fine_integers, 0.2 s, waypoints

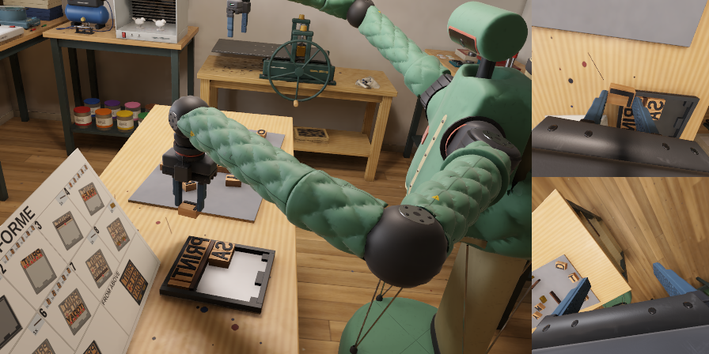R 856 -499 301, 0 0 -100, -22 -98 0, 110. L 735 443 98, 1 0 -100, -99 11 -1, 44. Base. Camera 456 1272 652, 12 -87 -48, -98 -17 8
85634,-49916,30061,-31217,3509,41,11000,73471,44260,9820,-20931,23340,-100,4367,0,0,0

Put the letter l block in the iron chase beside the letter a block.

85651,-49883,30047,-31214,3509,53,11000,69172,49305,9373,-21612,22850,3,3762,1,2,-2
